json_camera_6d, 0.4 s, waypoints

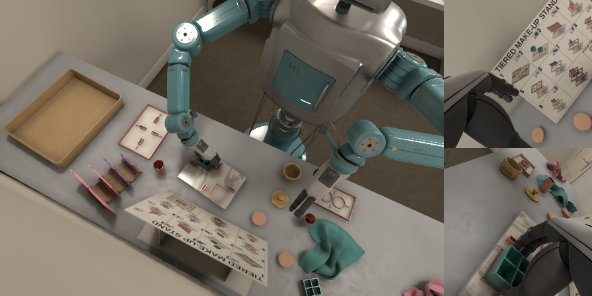R -60 45 1057, -6 43 90, 83 52 -19, 65, tips 16 6 124, 24 86 125, 6 86 125. L 231 127 745, -6 44 90, 63 -68 38, 96, tips 15 12 123, 23 -106 124, 6 -106 125. Base. Camera 1009, 6 -44 -90
{"right": {"position": [-0.060, 0.045, 1.057], "rotation": [0.548, -0.739, 0.390, 0.834, 0.517, -0.193], "gripper": 0.065, "thumb": [0.016, 0.006, 0.124], "index": [0.024, 0.086, 0.125], "middle": [0.006, 0.086, 0.125]}, "left": {"position": [0.231, 0.127, 0.745], "rotation": [-0.777, -0.584, 0.236, 0.627, -0.683, 0.375], "gripper": 0.096, "thumb": [0.015, 0.012, 0.123], "index": [0.023, -0.106, 0.124], "middle": [0.006, -0.106, 0.125]}, "base": [0.000, 0.000, 0.000]}

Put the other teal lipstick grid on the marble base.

{"right": {"position": [-0.057, 0.026, 1.033], "rotation": [0.578, -0.721, 0.383, 0.814, 0.542, -0.208], "gripper": 0.066, "thumb": [0.015, 0.006, 0.124], "index": [0.024, 0.087, 0.125], "middle": [0.006, 0.088, 0.125]}, "left": {"position": [0.240, 0.162, 0.751], "rotation": [-0.817, -0.537, 0.212, 0.574, -0.719, 0.391], "gripper": 0.074, "thumb": [0.015, -0.005, 0.124], "index": [0.023, -0.090, 0.125], "middle": [0.006, -0.092, 0.125]}, "base": [0.000, 0.000, 0.000]}
